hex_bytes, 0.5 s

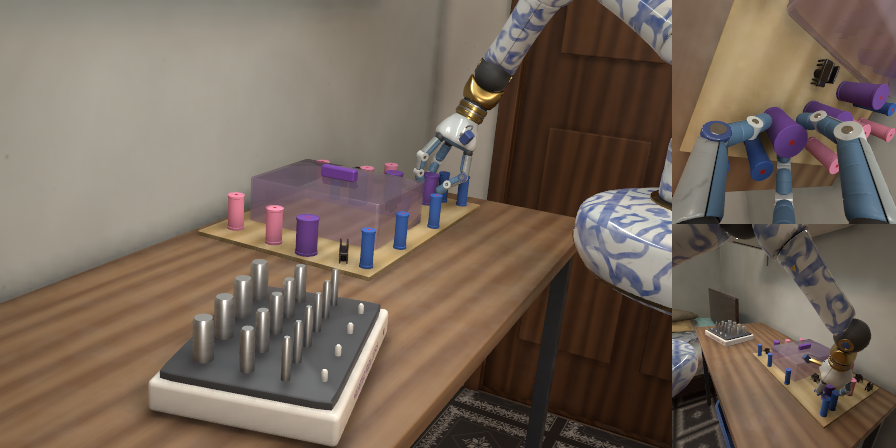R 216 392 1493, -43 90 -10, -79 -32 53, 34, tips 0 -24 146, 21 12 146, -22 13 146. Base. Camera 445, 2 31 95, 100 -6 0

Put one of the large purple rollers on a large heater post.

8818896828138107CDDD7800800800800800800800800800800800800
